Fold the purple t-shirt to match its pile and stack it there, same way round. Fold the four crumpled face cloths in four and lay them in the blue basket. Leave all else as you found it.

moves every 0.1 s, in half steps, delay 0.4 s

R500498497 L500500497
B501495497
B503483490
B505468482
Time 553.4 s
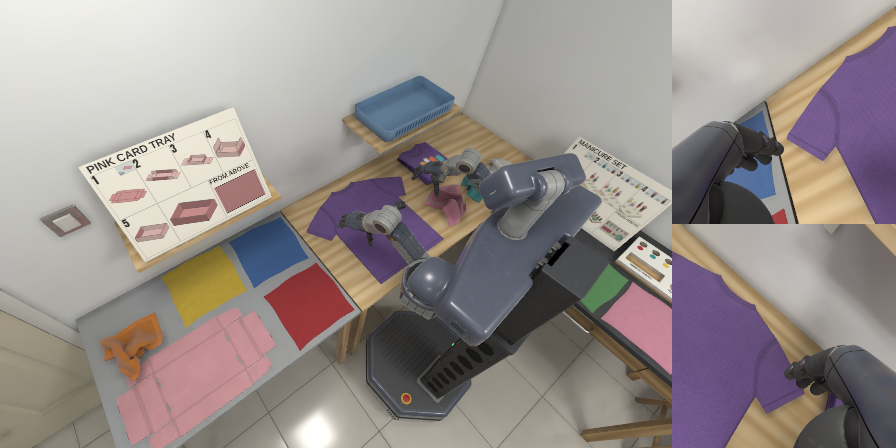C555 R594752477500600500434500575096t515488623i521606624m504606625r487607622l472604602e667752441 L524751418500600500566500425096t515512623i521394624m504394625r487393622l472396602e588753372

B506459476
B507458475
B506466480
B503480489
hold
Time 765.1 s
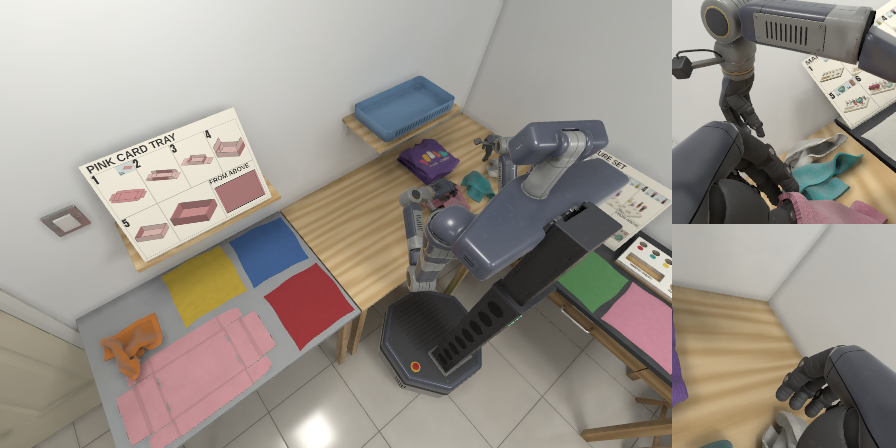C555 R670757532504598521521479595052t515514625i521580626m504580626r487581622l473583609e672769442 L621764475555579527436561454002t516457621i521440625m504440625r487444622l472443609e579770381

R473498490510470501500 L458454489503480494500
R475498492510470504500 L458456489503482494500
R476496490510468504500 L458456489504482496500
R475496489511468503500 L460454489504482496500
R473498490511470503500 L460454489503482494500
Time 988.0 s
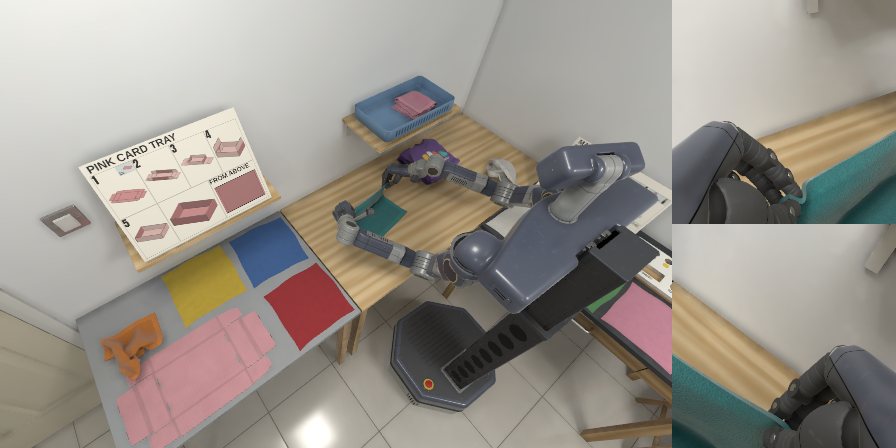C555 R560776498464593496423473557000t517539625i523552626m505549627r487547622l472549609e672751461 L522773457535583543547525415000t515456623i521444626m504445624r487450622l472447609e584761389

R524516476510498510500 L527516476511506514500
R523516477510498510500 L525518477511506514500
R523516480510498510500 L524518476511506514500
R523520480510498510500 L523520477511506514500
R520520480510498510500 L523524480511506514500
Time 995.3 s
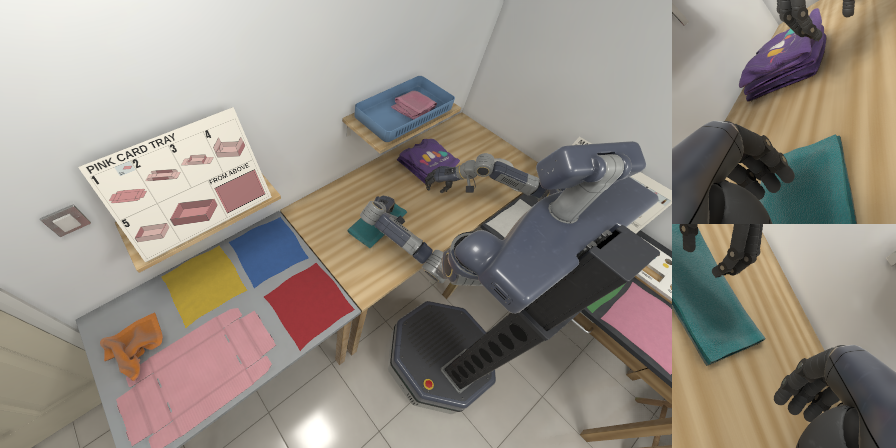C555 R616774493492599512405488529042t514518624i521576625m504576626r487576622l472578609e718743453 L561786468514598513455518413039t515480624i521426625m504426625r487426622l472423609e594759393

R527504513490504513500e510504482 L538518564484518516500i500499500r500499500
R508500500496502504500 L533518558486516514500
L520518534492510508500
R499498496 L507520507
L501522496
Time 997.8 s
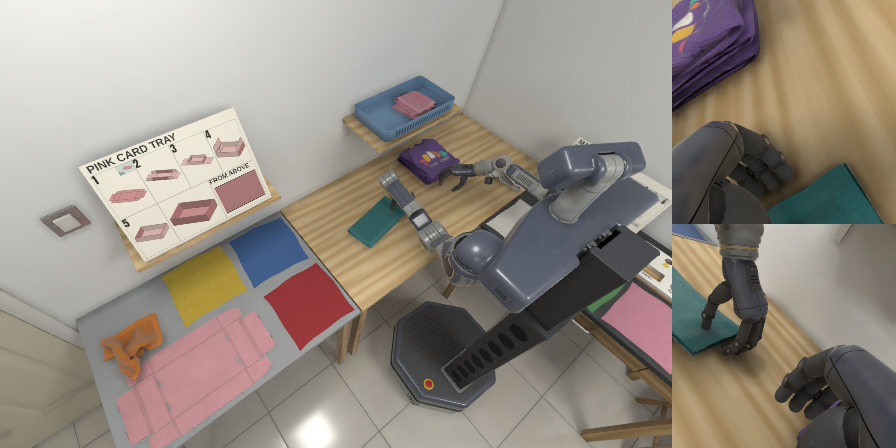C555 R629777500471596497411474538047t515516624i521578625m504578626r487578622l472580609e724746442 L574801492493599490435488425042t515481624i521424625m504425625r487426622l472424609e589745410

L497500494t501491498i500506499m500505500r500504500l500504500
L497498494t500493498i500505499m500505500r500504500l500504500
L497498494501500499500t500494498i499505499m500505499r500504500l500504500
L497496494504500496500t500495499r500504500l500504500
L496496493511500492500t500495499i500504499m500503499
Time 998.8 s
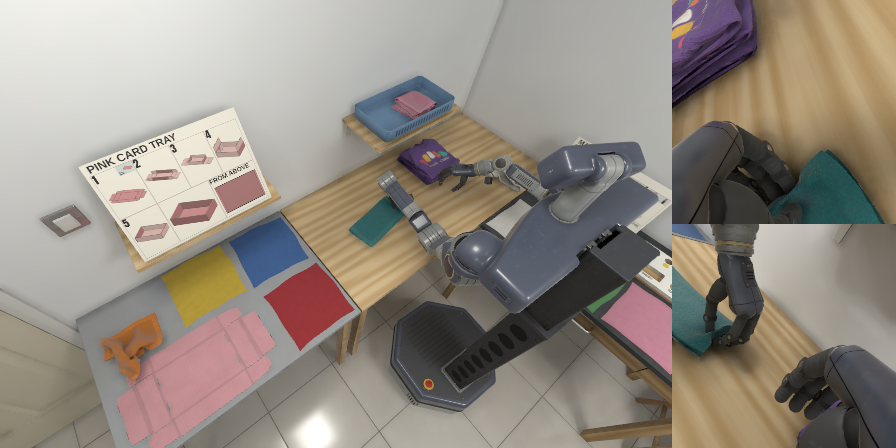C555 R629777500471596497411474538047t515516624i521578625m504578626r487578622l472580609e724746442 L573801490495600493434491425009t516461621i521438624m504436624r487437622l473436609e590748408

Lt500499500i500504499
Lt500501501i500503500m500502500l500501500
Lr500501500
Lt501494498i500506498m500503499l500501500
L499496496t501490497i500508498m500504499r500502500l500502500
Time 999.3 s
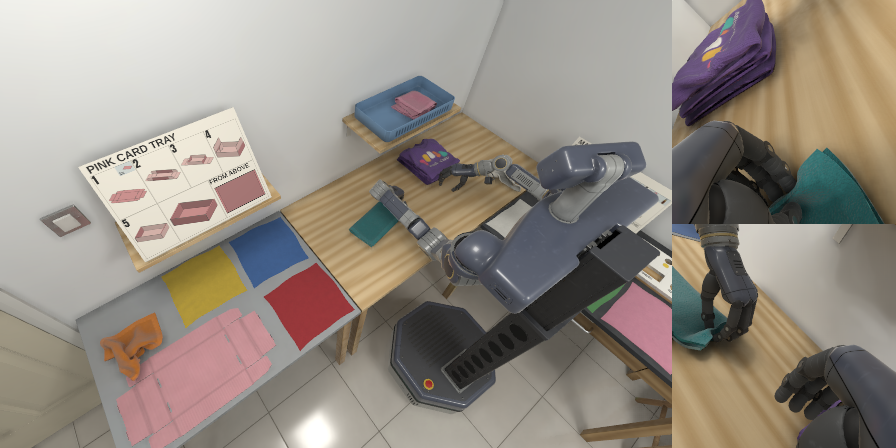C555 R629777500471596497411474538047t515516624i521578625m504578626r487578622l472580609e724746442 L572800489506600504434507425008t516461621i521438624m504437625r487440622l472438609e590750405

L494480492501500499500t501490497
L489464486504498496500
L484458482506498494500t501491497m501504498r500502500l500501500
L483460477506498494500i499508497l500501500
L480460477506498494500i499509497
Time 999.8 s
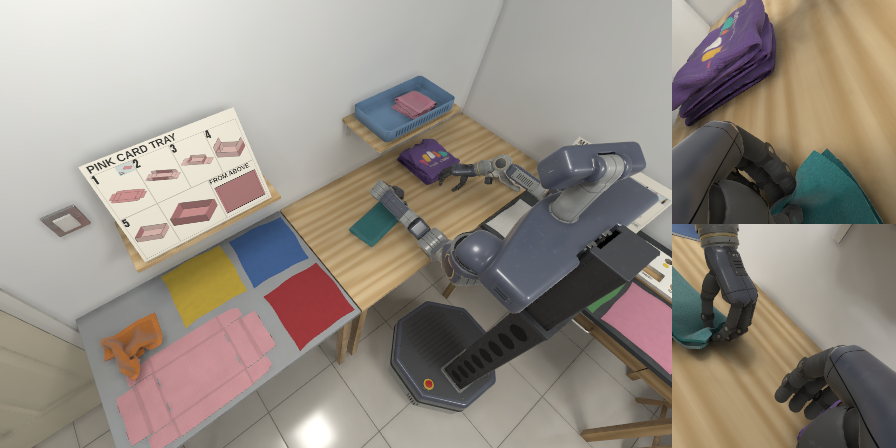C555 R629777500471596497411474538047t515516624i521578625m504578626r487578622l472580609e724746442 L572799489506600504434507425007t516461622i521439625m504438625r487441622l472440609e590750405

L479460476506498494500m500504499
L477462475507498493500
L477466472507498493500
L476468470507498493500t501491497r500501500l500501500
L475470469508496492500
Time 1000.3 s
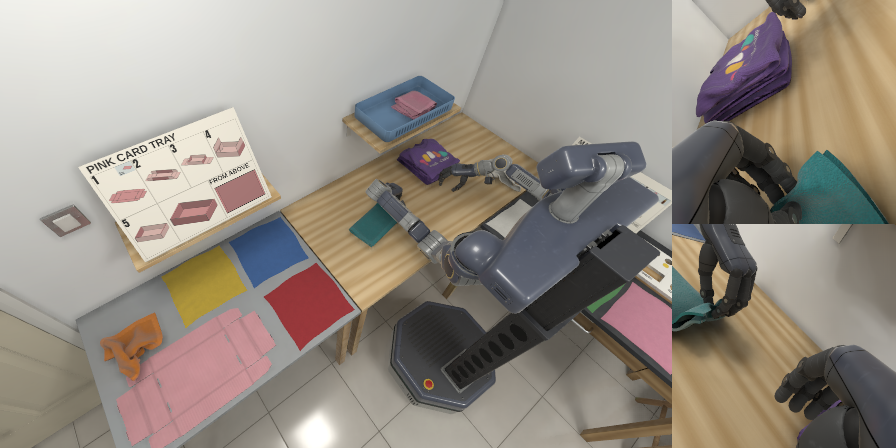C555 R629777500471596497411474538047t515516624i521578625m504578626r487578622l472580609e724746442 L567787484511599510437515424005t516459622i521439625m504440624r487444622l472442609e590752403

L472474469508496492500e494500500
L473478470507498493500
L484486482504500496500
L494496492
hold
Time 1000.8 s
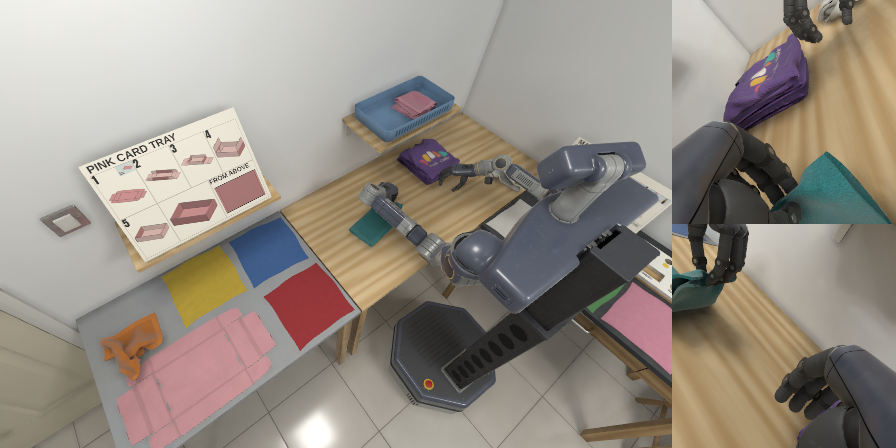C555 R629777500471596497411474538047t515516624i521578625m504578626r487578622l472580609e724746442 L561780477517597518440524424005t516459622i521439625m504440625r487444622l472443609e589753402

hold
hold
hold
L489492483504498496500
L476486470508496492500t501491497
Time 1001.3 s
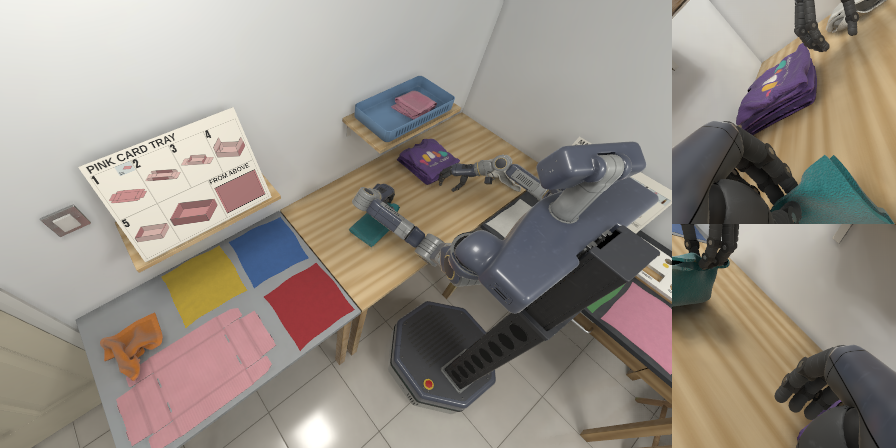C555 R629777500471596497411474538047t515516624i521578625m504578626r487578622l472580609e724746442 L559777475519596520441528424004t516459622i521439625m504440625r487444622l472443609e588753402

L469488463511496492500
L469492463511496492500
L470496465511496492500m500504499
L470500465511496492500
L472502466510496493500i500509497
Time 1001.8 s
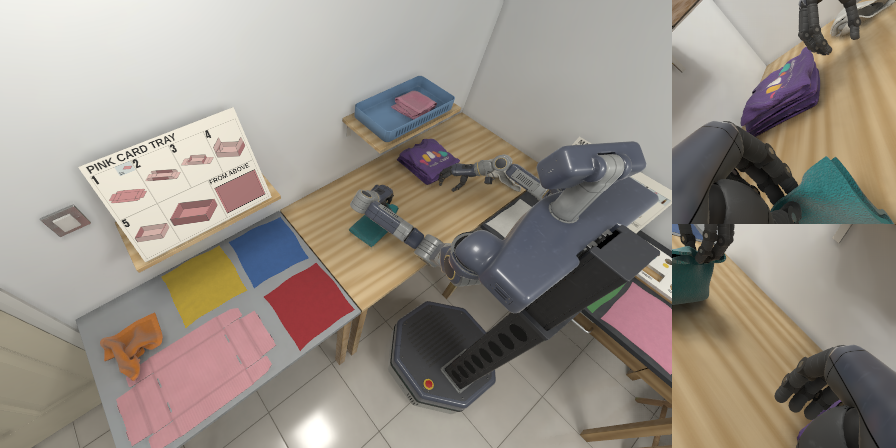C555 R629777500471596497411474538047t515516624i521578625m504578626r487578622l472580609e724746442 L555775470523594525444534425004t515459622i521439625m504440625r487444622l472443609e587754400

L472506466510496493500r500501500l500501500
L472512466510498493500t501490496m500504498
L472516466510498493500e486502497
L473518467510498493500
L476522470510496493500
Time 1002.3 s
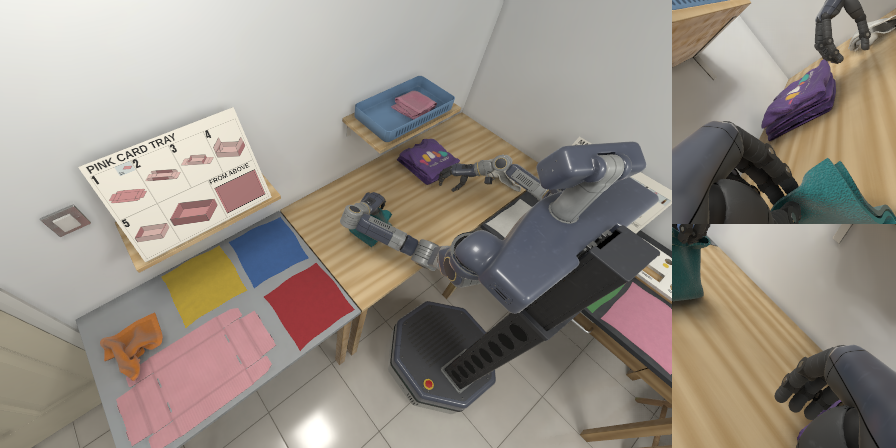C555 R629777500471596497411474538047t515516624i521578625m504578626r487578622l472580609e724746442 L547775461528589536450546427004t515459622i521440625m504440625r487445622l472443609e584756397

L476524470508496494500i499509497
L477528472508498494500t501491497
L479530473508498494500
L479532476507498496500
L482534479506498497500m500505498
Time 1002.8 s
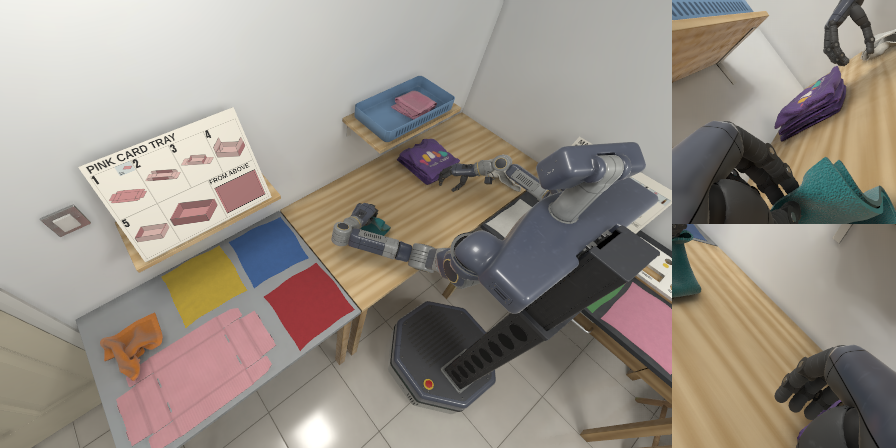C555 R629777500471596497411474538047t515516624i521578625m504578626r487578622l472580609e724746442 L540781454533583545455555430004t515459622i521440625m504440625r487445622l472444609e580757395

L484534479506498497500t502490496i499509497
L486536480506498497500
L487534484506498497500
L493522490504498499500
hold
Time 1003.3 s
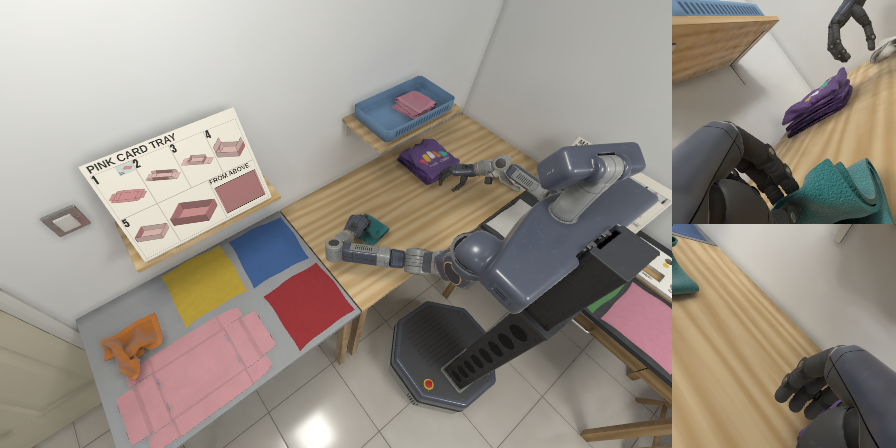C555 R629777500471596497411474538047t515516624i521578625m504578626r487578622l472580609e724746442 L535790448536579551459562433003t515459622i521440625m503441625r487445622l472444609e575758392

Lr500501500
hold
hold
L504492501
L507486507
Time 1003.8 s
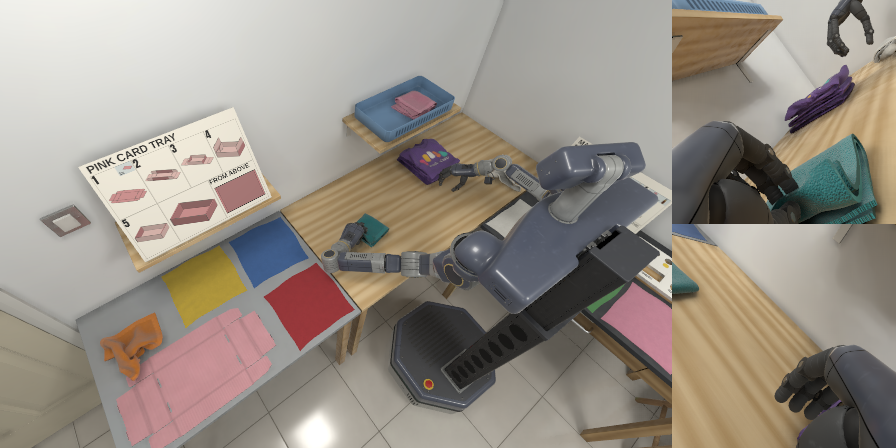C555 R628777500471596497411474538047t515516624i521578625m504578626r487578622l472580609e724746442 L533795446536576553460564435003t515459622i520440625m503441625r487445622l472444609e573759390

L508486508
L508486508
L511494508
L511504508
L510508510
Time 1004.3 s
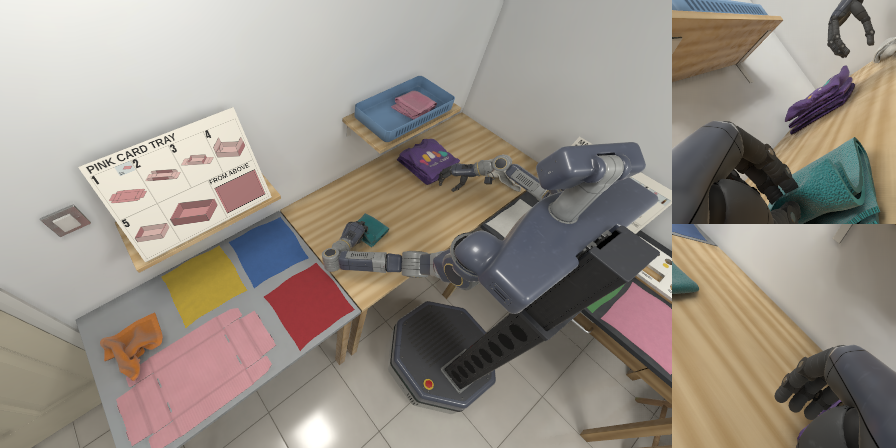C555 R628777500471596497411474538047t515516624i521578625m504578626r487578622l472580609e724746442 L534793447536577553460564434003t515459622i520440625m503441625r487446622l472444609e574759391

L508510508
L506514506
L503518500
L501508499t501494498i500507498m501503499r500498500l500499500
L501498501t501504501i500501500m501498500r500493500l500494500
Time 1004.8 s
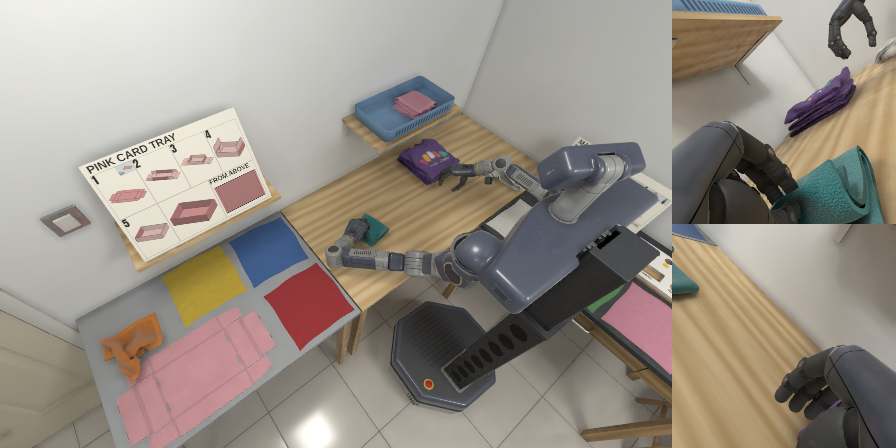C555 R629777500471596497411474538047t515516624i521578625m504578626r487578622l472580609e724746442 L536793450536577553460564434003t515459622i520440625m503441625r487446622l472444609e576759391

L503492503t500513502i500495500m500494500r500489500l500489500
L501490501t500514502i500494500m500494500r500490500
Lt500513502i500494500m500495500l500493500
Lt500509501i500497500m500498500
L499500493496498504500t500507501
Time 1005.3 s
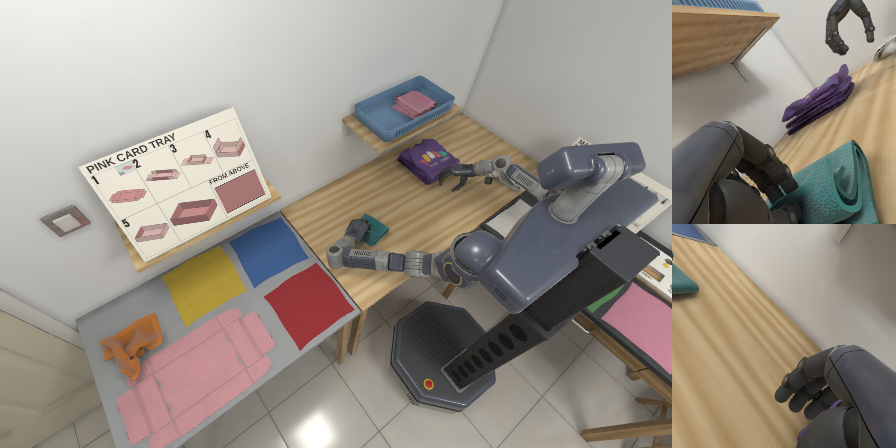C555 R629777500471596497411474538047t515516624i521578625m504578626r487578622l472580609e724746442 L537795451536577553460564434006t515461623i521440625m504440625r487442622l472440609e576759391

L496502487490498510500e511500500
L496502484490498513500t501501500i500501500
L493502484490496513500t500497499i501500500r500502500l500503500
L494502483489496511500t501491499i500502500m500501500r500505500l500505500
L493502484492496511500t501487497i500504499m500503499
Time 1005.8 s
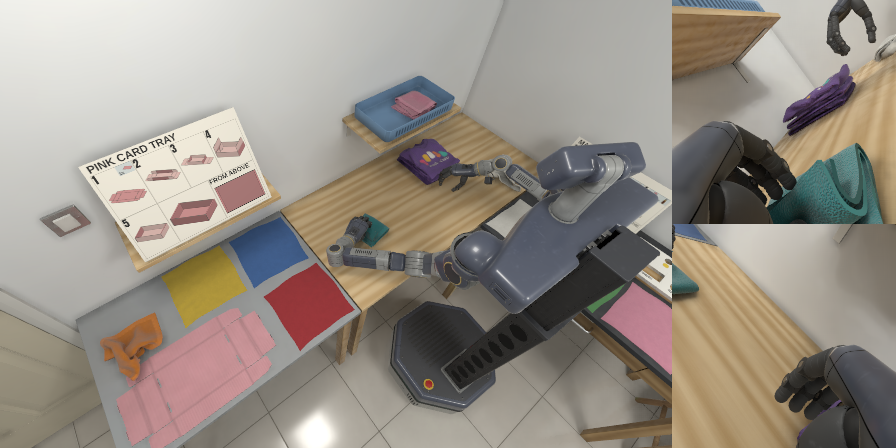C555 R628777500471596497411474538047t515516624i521578625m504578626r487578622l472580609e724746442 L537795450533580551459560432028t515477625i521434625m504434625r487434622l472432609e578759391

L490504482496498507500t501486497i500506499m500504499
L489504477t500491498r500502500l501502500
L487506476t500498500i500501500m500501500
L489504477t500502501l500502500
L490486482t499504501i500498500m500499500r500499500l500499500
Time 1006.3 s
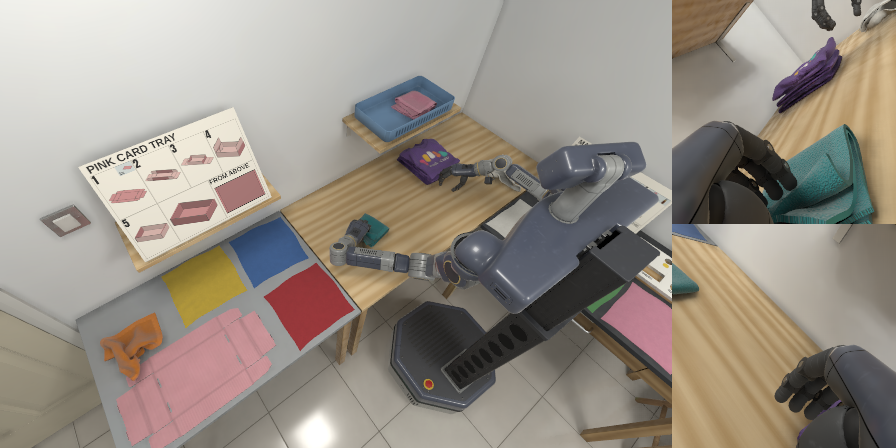C555 R629777500471596497411474538047t515516624i521578625m504578626r487578622l472580609e724746442 L534796447523586545455550426016t516467623i521436625m504436625r487438622l472436609e580761389

L492468483t499508502i500496501m500496501r500495500l500495500
L490460484t499512502i500492501m500493501r500491500l500491500
L493462484499498499500t500509501i500495501m500495501
L499466476500488494500t500507500i500495500m500496500r500494500l500494500
L507472467503476492500t500503500i500498500
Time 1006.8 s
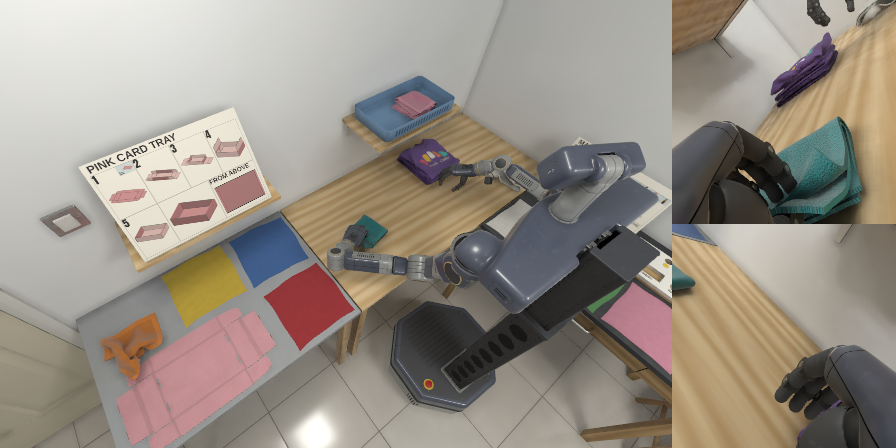C555 R628777500471596497411474538047t515516624i521578625m504578626r487578622l472580609e724746442 L531795441523586545455550426013t516465623i521438624m504437625r487439622l472437609e578761388

L511474463503472492500t500502500i500498500m500498500r500498500l500498500
L510474462501472490500m500498500l500498500e540522455
L510474462503472489500t500501500i500499500r500499500
L511476463504472490500i500499500
L510476465504472490500t500501500
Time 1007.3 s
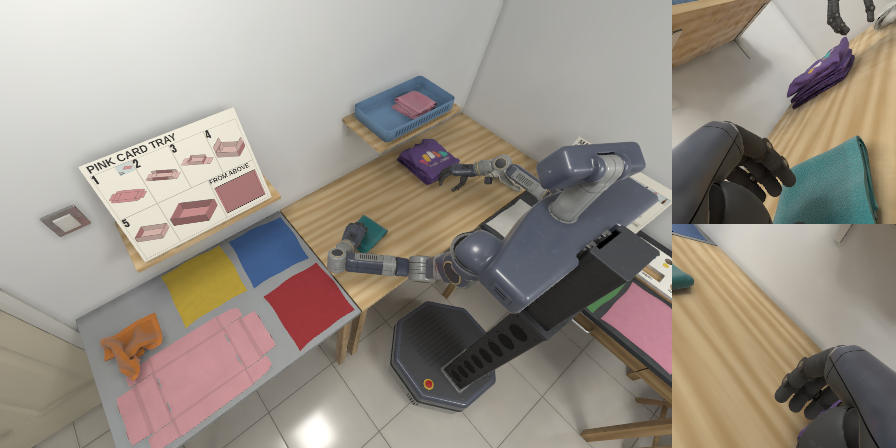C555 R628777500471596497411474538047t515516624i521578625m504578626r487578622l472580609e724746442 L531785434520585549469553421032t515477624i521430625m504430625r487429622l472428609e583763384

L510478465503472489500t500501500i500499500m500499500r500499500l500499500
L508484469501476493500
L504484476503482494500
L500480480503486494500
L503488483503486494500
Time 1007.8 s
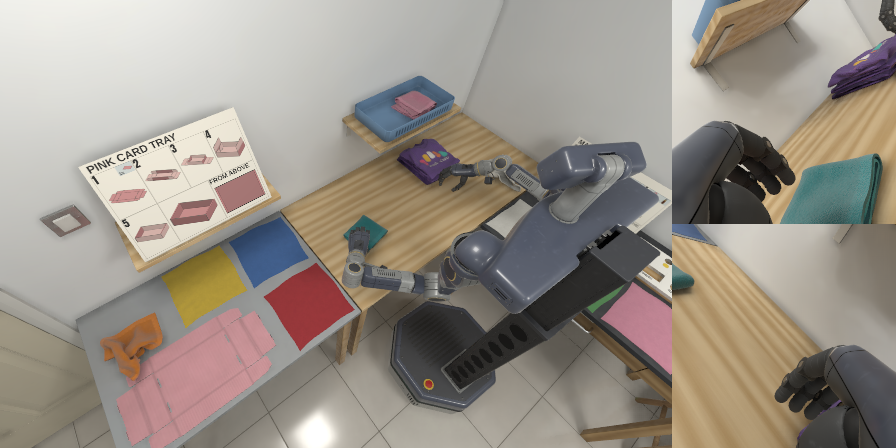C555 R629777500471596497411474538047t515516624i521578625m504578626r487578622l472580609e724746442 L533779426515582555494556417034t515477624i521429625m504429625r487428622l472426609e595769365

L506494492
L504500496501498499500
hold
L500500497
R496500496500498500500t500499500i500501500m500501500r500501500l500501500
